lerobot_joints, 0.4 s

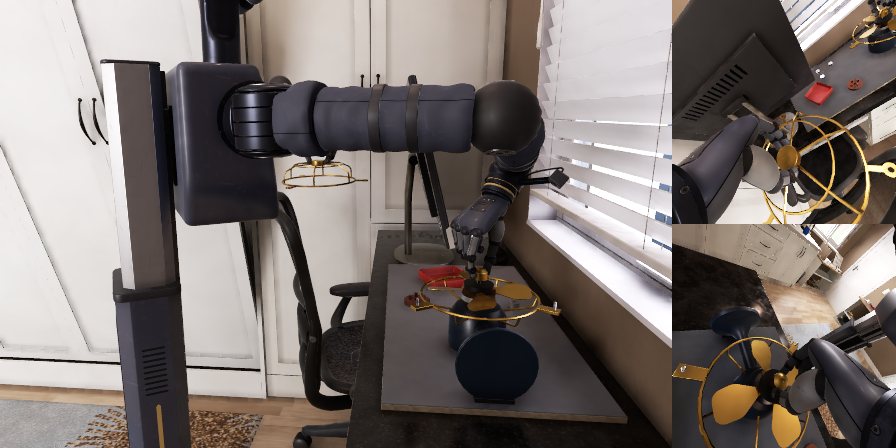R joints 92 47 -105 92 111 -106 -145, 465 -291 168, 0 0 -100, -99 -17 0, 11, tips 15 29 124, 15 65 125, 7 45 63, -10 43 56, -22 42 51. L joints 91 99 -72 135 97 -66 9, 404 322 325, 0 0 -100, -87 49 1, 33, tips 15 -24 124, 23 -71 126, 7 -72 125, -10 -43 56, -22 -42 51. Torso joints 712. Base. Camera -117 -932 454, 41 89 -23, 91 -42 -2
{"right_j1.pos": 92.2, "right_j2.pos": 47.3, "right_j3.pos": -105.5, "right_j4.pos": 92.0, "right_j5.pos": 111.2, "right_j6.pos": -105.9, "right_j7.pos": -144.7, "right_grip.pos": 12, "right_thumb_x.pos": 14.6, "right_thumb_y.pos": 28.9, "right_thumb_z.pos": 123.9, "right_index_x.pos": 15.0, "right_index_y.pos": 65.2, "right_index_z.pos": 124.8, "right_middle_x.pos": 6.8, "right_middle_y.pos": 44.9, "right_middle_z.pos": 63.1, "right_ring_x.pos": -9.9, "right_ring_y.pos": 42.8, "right_ring_z.pos": 56.2, "right_little_x.pos": -21.7, "right_little_y.pos": 41.6, "right_little_z.pos": 51.0, "left_j1.pos": 90.8, "left_j2.pos": 98.6, "left_j3.pos": -71.8, "left_j4.pos": 134.7, "left_j5.pos": 97.3, "left_j6.pos": -65.9, "left_j7.pos": 8.6, "left_grip.pos": 34, "left_thumb_x.pos": 15.2, "left_thumb_y.pos": -23.5, "left_thumb_z.pos": 124.3, "left_index_x.pos": 22.8, "left_index_y.pos": -71.3, "left_index_z.pos": 125.6, "left_middle_x.pos": 6.6, "left_middle_y.pos": -71.8, "left_middle_z.pos": 125.3, "left_ring_x.pos": -9.9, "left_ring_y.pos": -43.2, "left_ring_z.pos": 55.9, "left_little_x.pos": -21.8, "left_little_y.pos": -41.7, "left_little_z.pos": 51.1, "t1.pos": 711.6, "forward.pos": 0.0, "left.pos": 0.0, "turn_left.pos": 0.0}

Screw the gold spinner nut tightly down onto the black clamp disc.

{"right_j1.pos": 92.3, "right_j2.pos": 47.1, "right_j3.pos": -106.0, "right_j4.pos": 91.7, "right_j5.pos": 111.1, "right_j6.pos": -105.5, "right_j7.pos": -145.1, "right_grip.pos": 0, "right_thumb_x.pos": 16.1, "right_thumb_y.pos": 39.7, "right_thumb_z.pos": 121.0, "right_index_x.pos": 16.3, "right_index_y.pos": 55.1, "right_index_z.pos": 122.0, "right_middle_x.pos": 6.8, "right_middle_y.pos": 44.9, "right_middle_z.pos": 63.1, "right_ring_x.pos": -10.1, "right_ring_y.pos": 43.1, "right_ring_z.pos": 56.1, "right_little_x.pos": -21.0, "right_little_y.pos": 40.8, "right_little_z.pos": 51.6, "left_j1.pos": 90.8, "left_j2.pos": 98.6, "left_j3.pos": -71.9, "left_j4.pos": 134.8, "left_j5.pos": 97.2, "left_j6.pos": -65.9, "left_j7.pos": 8.7, "left_grip.pos": 19, "left_thumb_x.pos": 17.7, "left_thumb_y.pos": -42.6, "left_thumb_z.pos": 119.3, "left_index_x.pos": 23.7, "left_index_y.pos": -61.7, "left_index_z.pos": 123.5, "left_middle_x.pos": 4.7, "left_middle_y.pos": -61.7, "left_middle_z.pos": 121.2, "left_ring_x.pos": -10.0, "left_ring_y.pos": -43.4, "left_ring_z.pos": 55.7, "left_little_x.pos": -21.4, "left_little_y.pos": -41.7, "left_little_z.pos": 51.1, "t1.pos": 712.4, "forward.pos": 0.0, "left.pos": 0.0, "turn_left.pos": 0.0}
